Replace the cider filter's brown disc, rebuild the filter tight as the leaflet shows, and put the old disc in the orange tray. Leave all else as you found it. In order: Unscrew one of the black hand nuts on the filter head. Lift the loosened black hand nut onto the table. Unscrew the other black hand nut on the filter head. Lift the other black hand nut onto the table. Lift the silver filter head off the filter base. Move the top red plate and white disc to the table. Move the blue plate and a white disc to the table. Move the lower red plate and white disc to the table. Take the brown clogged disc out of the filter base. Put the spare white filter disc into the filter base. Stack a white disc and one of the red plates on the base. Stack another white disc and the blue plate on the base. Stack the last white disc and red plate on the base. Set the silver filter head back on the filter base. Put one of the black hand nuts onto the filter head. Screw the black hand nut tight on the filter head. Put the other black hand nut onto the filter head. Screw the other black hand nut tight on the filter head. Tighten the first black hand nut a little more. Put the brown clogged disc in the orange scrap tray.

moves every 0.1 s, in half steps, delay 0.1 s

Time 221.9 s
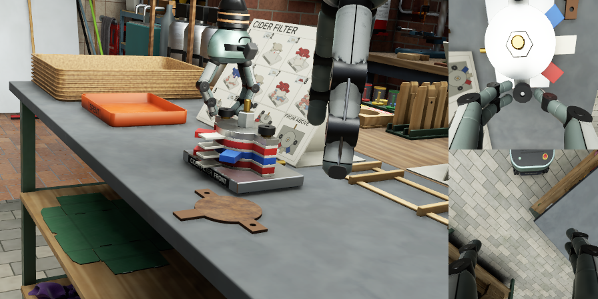C516 R522524352500600500515500599126t500425646i512574647m488574647e447492354 L505554513500600500421500439032t500525645i512476647m488476646e425493515

L500498498500388500500
L500498498500386500500
L498496498500388500500
L498496498500386500500
L498496500502388500500
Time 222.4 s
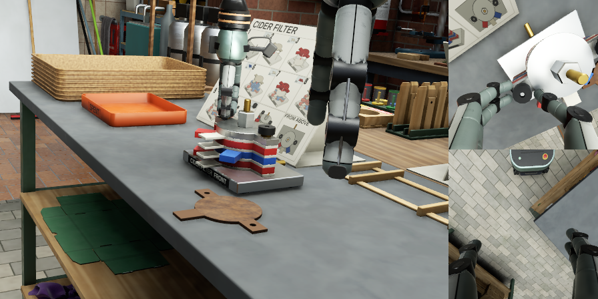C516 R522524352500600500515500599126t500425646i512574647m488574647e447492354 L506554513500600500515500401032t500525645i512476647m488476646e426494515

L498498500502388500500
L498498498500394500500t500494500i500506499m500506500
L498498498500408500500t500490500i500506499m500510500
L496496500500434500500t500496500i500505500
L496496500500466500500t500501500i500504500m500501500
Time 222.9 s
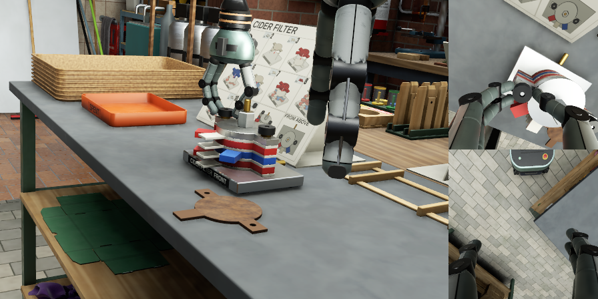C516 R522524352500600500515500599126t500425646i512574647m488574647e447492354 L506554513499600500589500455023t500520646i512480646m488481647e426494515

Lt500488496i500507498m500507497
Lt500473488i500516494m500517493
Lt500463478i500525488m500526487
Lt500464478i500526488m500527487
Lm500528487
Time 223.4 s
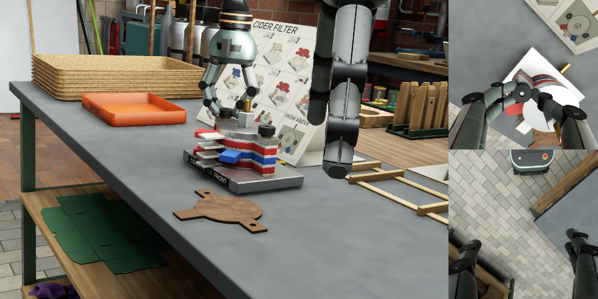C516 R522524352500600500515500599126t500425646i512574647m488574647e447492354 L506554513499600500593500463019t500518645i512482646m488482646e426494514

hold
Li500527487
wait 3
L496496500502530498500
L496496500500562498500
L496496500500586500500
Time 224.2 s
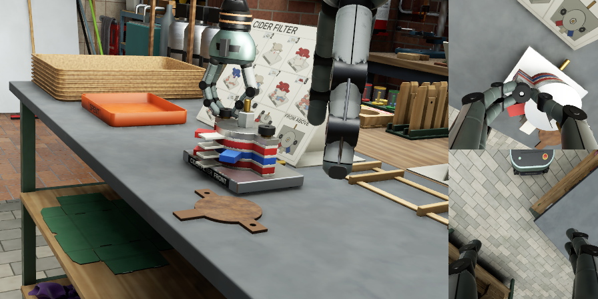C516 R522524352500600500515500599126t500425646i512574647m488574647e447492354 L506554513500600500583500444019t500518645i512482646m488483646e426494514

L496496500500604500500
L496496500500612500500
L496496500500614498500
L498496500500616498500
L498496500500616500500
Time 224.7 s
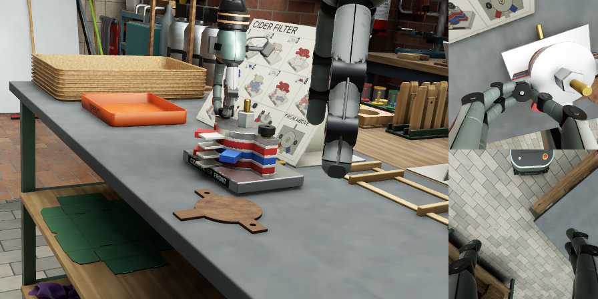C516 R522524352500600500515500599126t500425646i512574647m488574647e447492354 L505554513500600501496501400018t500518644i512481646m488484646e425494515

L500496500500616500500t500466481i500528487m500525488
L500496498498614500500
L500496498498612500500
L500496498498614500500
L498496496498614498500
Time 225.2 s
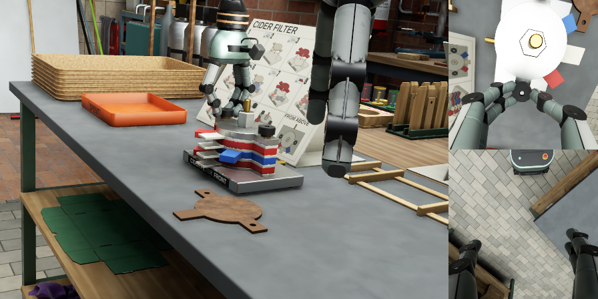C516 R522524352500600500515500599126t500425646i512574647m488574647e447492354 L505554514500600500410500456018t500518644i512481646m488484646e425493515

L498496496500612498500
L498496496500614500500
L498496494500614502500
L498496494500614502500
L496496494498614500500
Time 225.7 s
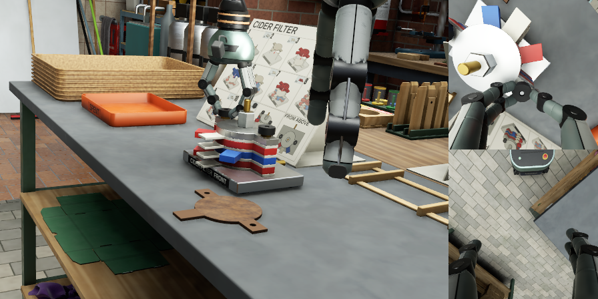C516 R522524352500600500515500599126t500425646i512574647m488574647e447492354 L506554514500600500418500557018t500517644i512481646m488484646e426493515

L496496494498616500500
L494496494500614500500
L494494494500612500500
L494494496500612500500i500529486
L494496496500614500500
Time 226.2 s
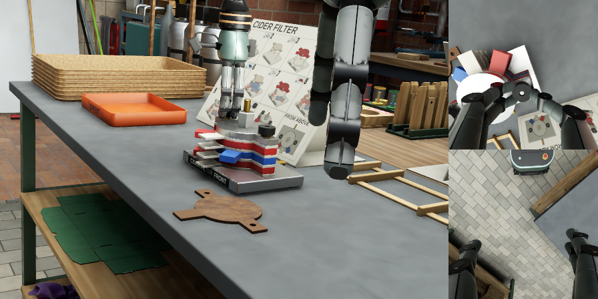C516 R522524352500600500515500599126t500425646i512574647m488574647e447492354 L506554514500600499511501599017t500517644i512481646m488485646e426493515

L492496496502614500500
L492494498502612500500
L492496499500596502500
L492496499500576502500
L492494501502546500500
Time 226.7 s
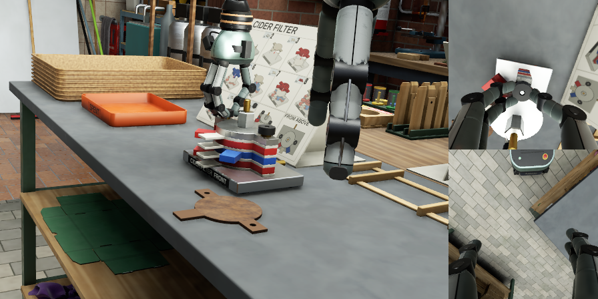C516 R522524352500600500515500599126t500425646i512574647m488574647e447492354 L507554513499600499586501552017t500517644i512481646m488486645e426494514

L494494504502518500500
L494496504i500530485m500522489
hold
Lt500472486i500525489m500518492
L492494503t500489496i500510497m500507498
